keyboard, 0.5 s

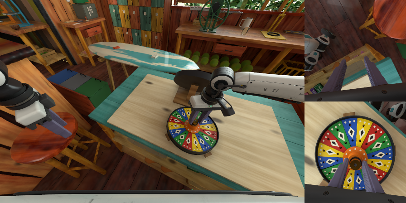R 220 455 267, -1 100 0, -100 -1 -6, 38. L -348 374 183, 0 100 0, -70 0 72, 50. Base. Head 0 49. Camera 557, 0 75 66, 100 0 0

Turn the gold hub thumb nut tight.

R> q19 x38
